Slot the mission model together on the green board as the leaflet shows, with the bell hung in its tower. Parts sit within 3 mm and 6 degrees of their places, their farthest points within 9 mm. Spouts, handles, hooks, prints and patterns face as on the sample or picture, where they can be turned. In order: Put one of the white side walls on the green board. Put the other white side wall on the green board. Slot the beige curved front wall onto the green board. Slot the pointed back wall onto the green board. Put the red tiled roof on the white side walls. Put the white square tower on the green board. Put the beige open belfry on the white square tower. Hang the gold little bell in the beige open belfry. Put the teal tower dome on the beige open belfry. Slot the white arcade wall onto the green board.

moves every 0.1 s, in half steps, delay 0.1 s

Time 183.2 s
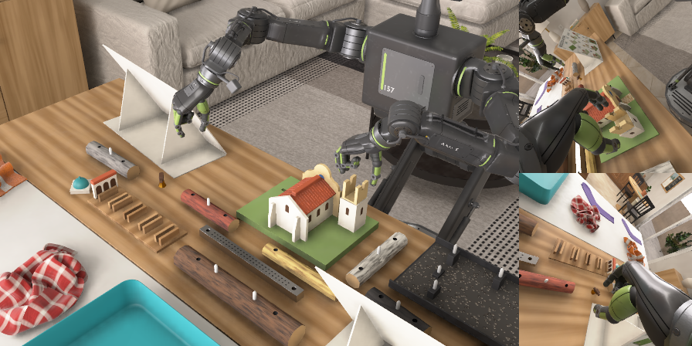C535 R457709591500599516407506464025t515519624i515574626m506544574r490540566l479539559e502667671 L565710546500600499573499431067t515494624i524412625m507412625r490460563l479461558e654686531

R447580524509522507500m500500501l500500501 L541476414r500500502l500500501e482484500
R453584523509520507500m500500501r500500501 L541480414r500500502
R464582517509514507500t500499500 L536482422500500500500r500500502
R481576509509508505500 L531488435
R498562498506502503500 L523488450
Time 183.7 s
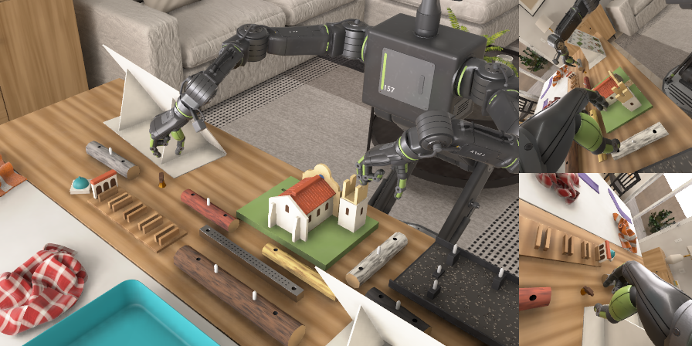C535 R440731597499597525401503486023t515521624i515573626m506543575r490540567l479539560e503677663 L574704523500600500573500431067t515494624i523412625m507412625r490460566l479461560e658683531

R517550492504496501500 L518490467
R530534484 L512496482
L507500495
hold
hold
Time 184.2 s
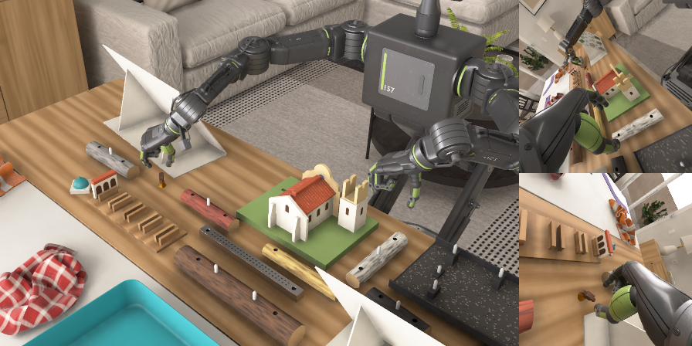C535 R434739600499596527400501493023t515520624i515573626m506543575r490540567l479539560e504681659 L577702515500600500573500431067t515494624i523412625m507412625r490460566l479461560e657682531

hold
hold
R547508475
R549510471 L501502506
hold
R547508473 L501502506
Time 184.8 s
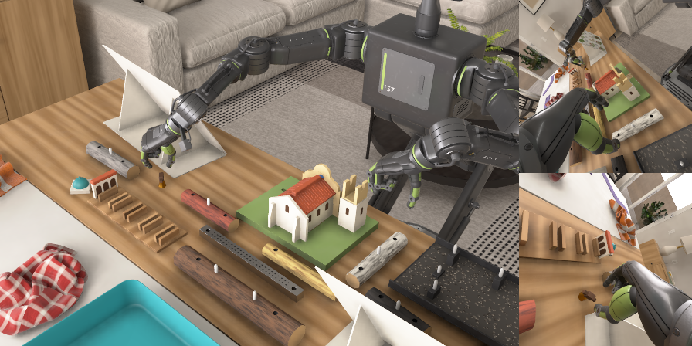C535 R435739599499596527400501493023t515520624i515573626m506543575r490540567l479539560e504681659 L577702516500600500573500431067t515494624i523412625m507412625r490460566l479461560e657682531

hold
hold
R545508476t500501500i500498500
R545518478t500505500i500494500
R547530477499484496500i500494500
R548538479t500504500i500494499
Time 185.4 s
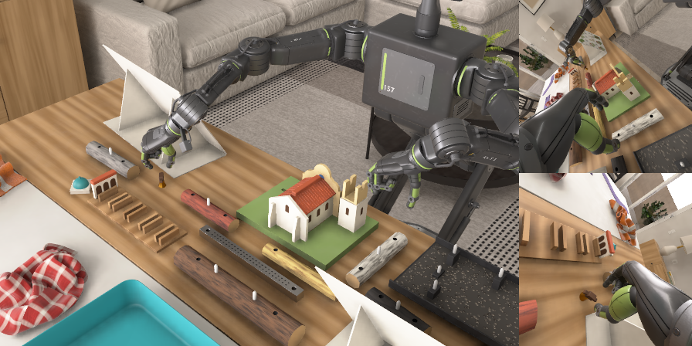C535 R435741599499596527400501493018t515523624i515569626m506543575r490540567l479539560e504683659 L577702516500600500573500431067t515494624i523412625m507412625r490460566l479461560e657682531

R545538478500484498500t500504500i500494499
R545534478500484498500t500504500i500495500
R545528478t500504500
R543518478t500504500i500496500
Rt499504500i500495500
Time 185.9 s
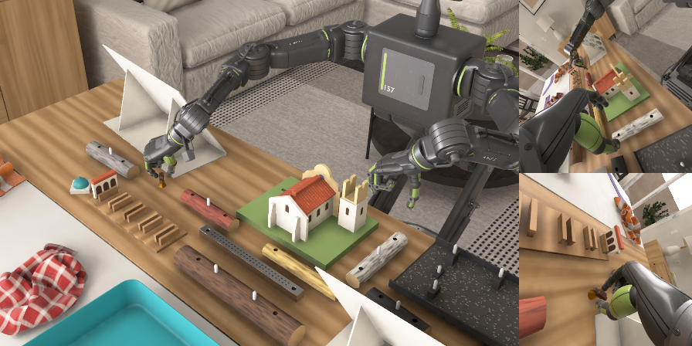C535 R436748599499597526400501492009t515529624i516562626m506543575r490540567l479539560e504686660 L577702516500600500573500431067t515494624i523412625m507412625r490460566l479461560e657682531

Rt500504500i501495500
Rt500504500i501495500
Rt500505500i500494500
Rt500503499i500496499m500500499r500500499l500500499
Rt501507497i501492496m500500497r500500497l500500498
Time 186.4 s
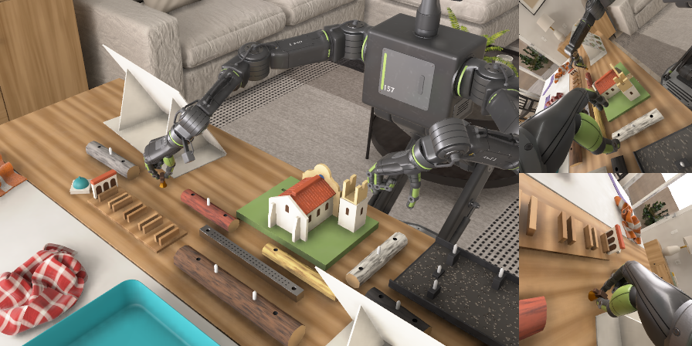C535 R436748599499597526400501492002t515533625i516557627m506543575r490540567l479539560e504686659 L577702516500600500573500431067t515494624i523412625m507412625r490460566l479461560e657682531

Rt501512496i502489495l501500497
Rm500500497r500500497
Rm500500497r500500497l501501497
Rm500500497r500500497
R545504476i502489496m500500497r500500497l500500498
